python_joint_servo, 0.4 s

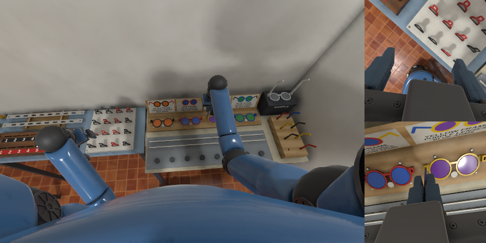R joints -5 18 87 0 -100 4, 564 -179 106, 10 0 -100, 1 -100 0, 8. L joints 33 -8 137 0 -106 -1, 369 399 211, 32 20 -93, 53 -85 0, 94. Torso joints 755. Base. Camera 95 -4 856, 47 -3 -88, -6 -100 0
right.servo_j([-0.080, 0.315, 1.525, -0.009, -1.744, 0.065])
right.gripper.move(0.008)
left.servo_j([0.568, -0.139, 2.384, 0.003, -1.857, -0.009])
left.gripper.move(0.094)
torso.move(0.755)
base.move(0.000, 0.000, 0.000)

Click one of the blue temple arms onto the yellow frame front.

right.servo_j([-0.079, 0.313, 1.508, -0.009, -1.725, 0.065])
right.gripper.move(0.000)
